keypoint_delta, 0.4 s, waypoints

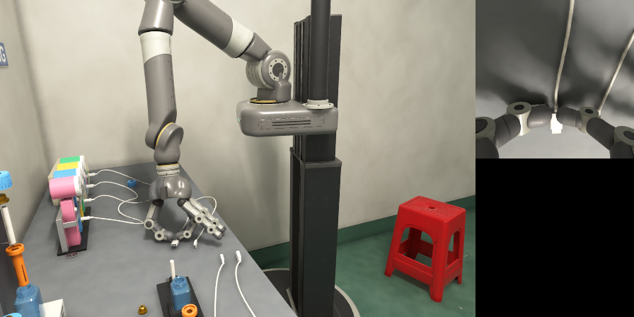R -187 452 793, 5 97 -22, 100 -6 -5, 4, tips 0 -16 158, 30 125 157, 0 12 160, -30 124 157. Base. Camera 462, -1 28 96, 100 4 0

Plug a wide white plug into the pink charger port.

R500506502496501501505501500t500500500i500500500m500502501r500500500 B500500500
